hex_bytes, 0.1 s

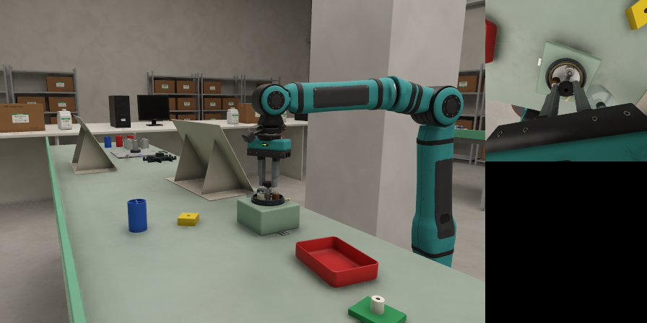R 72 223 938, 0 100 0, -87 0 49, 26. Camera 1248, 0 17 98, 100 0 0

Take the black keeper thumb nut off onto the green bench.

800800800801803552FFF
